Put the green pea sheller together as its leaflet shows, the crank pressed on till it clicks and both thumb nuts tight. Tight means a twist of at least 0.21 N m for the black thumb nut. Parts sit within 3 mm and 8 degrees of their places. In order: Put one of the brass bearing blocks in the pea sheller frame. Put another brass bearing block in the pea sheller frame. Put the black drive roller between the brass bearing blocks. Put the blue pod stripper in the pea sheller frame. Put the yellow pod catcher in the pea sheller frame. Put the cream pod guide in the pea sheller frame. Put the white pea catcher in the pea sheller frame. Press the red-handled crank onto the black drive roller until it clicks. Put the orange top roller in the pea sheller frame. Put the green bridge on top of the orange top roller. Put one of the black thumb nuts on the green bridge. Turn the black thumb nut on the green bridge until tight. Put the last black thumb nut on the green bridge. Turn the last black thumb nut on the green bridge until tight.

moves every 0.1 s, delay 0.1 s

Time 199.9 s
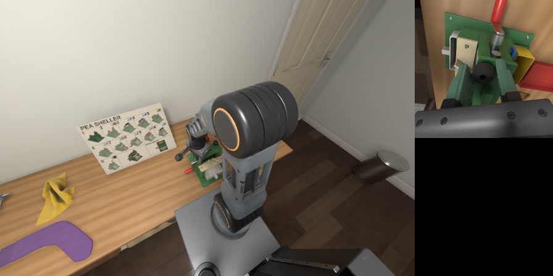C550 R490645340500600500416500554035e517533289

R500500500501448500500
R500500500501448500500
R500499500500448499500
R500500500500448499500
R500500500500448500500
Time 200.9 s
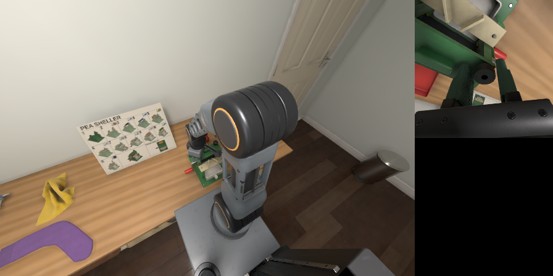C550 R490645340500600500480500402035e517533289

R500500500501448500500
R499499500500448500500
R500500500500447500500
R500500500500448500500
R500500500500449500500
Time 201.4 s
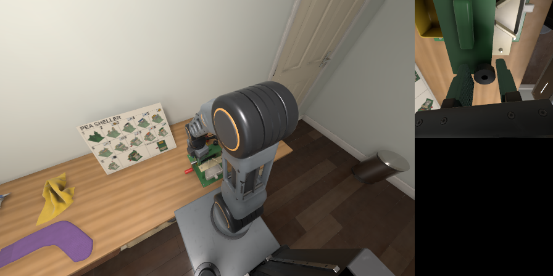C550 R490645340500600500570500428035e517533289

R500500501501448500500
R500500500501447500500
R500500500500452500500
R500500500500470500500
R500500500500489500500
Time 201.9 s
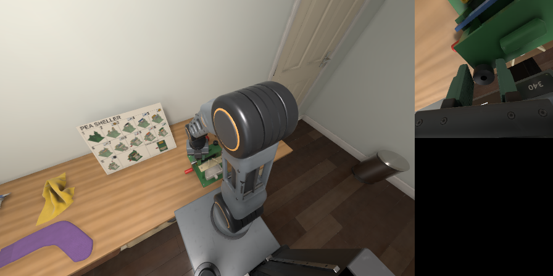C550 R490645340500600500599500515035e517533289

hold
R500500500500500500465
hold
hold
hold
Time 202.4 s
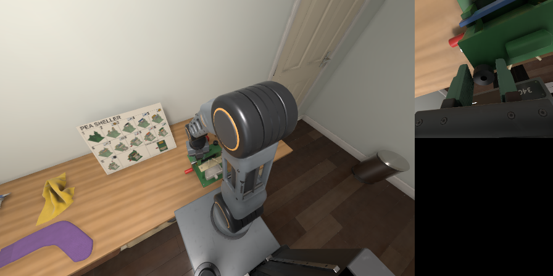C550 R490645340500600500597500525031e517533289

hold
hold
R501499500500504500500
R501499500500522500500
R501499500500541500500
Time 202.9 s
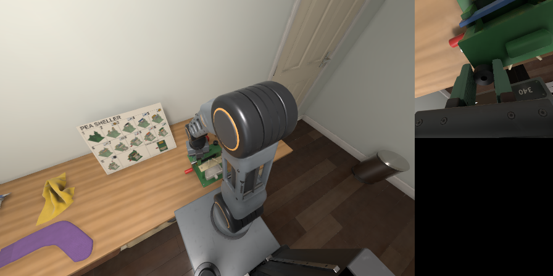C550 R490645340500600500597500523027e517533289

R501499500500550500500
R500499500500553500500
R500499500500553500500
R500499500500552500500
R500499500500552500500
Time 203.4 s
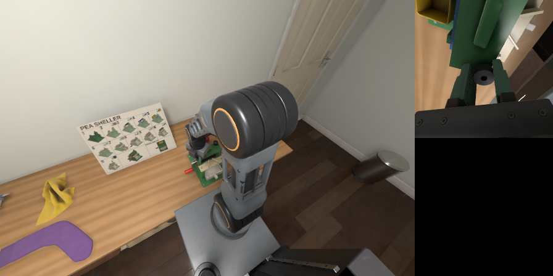C550 R490645340500600500580500440027e517533289

R500499501500552500500
R499499501500552501500
R499499501500552501500
R499499501500552500500
R499499501500553501500
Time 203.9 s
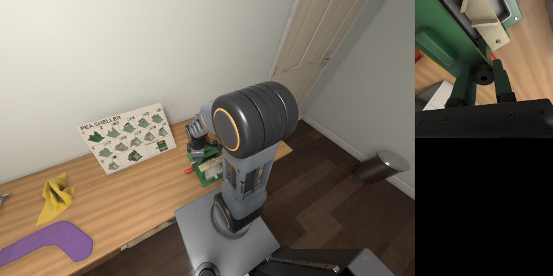C550 R490645339500600500496500400027e517533289

R499499502500552501500
R499499502500552501500
R500499502500552501500
R500499502500552501500
R500499502500552501500
